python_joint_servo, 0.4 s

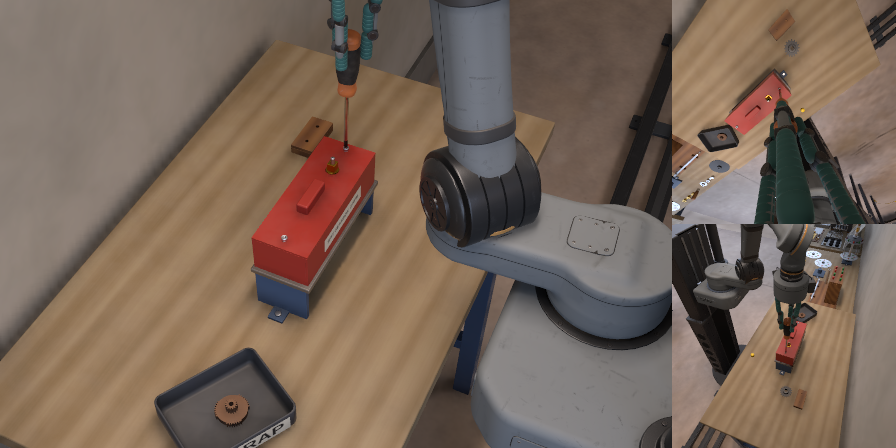R joints -3 44 12 92 -26 90 -68, 467 -207 315, 1 0 -100, 1 -100 0, 31. Torso joints 803. Base. Camera 70 694 1059, 28 -61 -74, -91 -42 0
arm.servo_j([-0.057, 0.770, 0.212, 1.606, -0.460, 1.573, -1.193])
arm.gripper.move(0.031)
torso.move(0.803)
base.move(0.000, 0.000, 0.000)

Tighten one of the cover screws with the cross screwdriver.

arm.servo_j([0.027, 0.656, 0.180, 1.665, -0.445, 1.534, -2.058])
arm.gripper.move(0.020)
